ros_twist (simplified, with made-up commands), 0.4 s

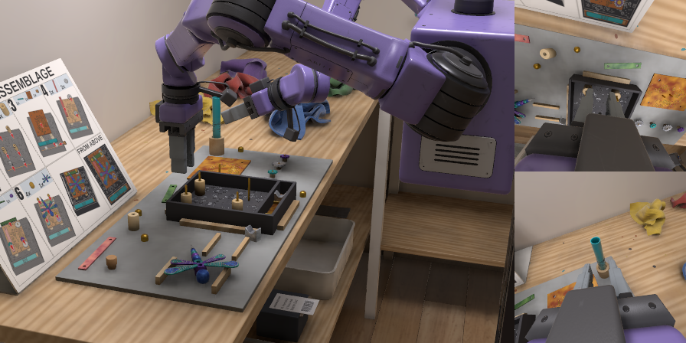R 540 -236 109, 86 -21 -46, -24 -97 0, 32. L 540 52 96, 0 0 -100, 2 -100 0, 27. Base. Camera 11 1278 597, 28 -89 -36, -95 -30 1

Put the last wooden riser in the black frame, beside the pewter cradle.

right_twist: {linear: {x: 0.000, y: 0.000, z: 0.000}, angular: {x: 0.00, y: 0.00, z: 0.00}}
right_gripper: {position: 0.032}
left_twist: {linear: {x: 0.073, y: 0.194, z: -0.008}, angular: {x: 0.00, y: 0.00, z: 0.00}}
left_gripper: {position: 0.031}
cmd_vel: {linear: {x: 0.000, y: 0.000}, angular: {z: 0.000}}
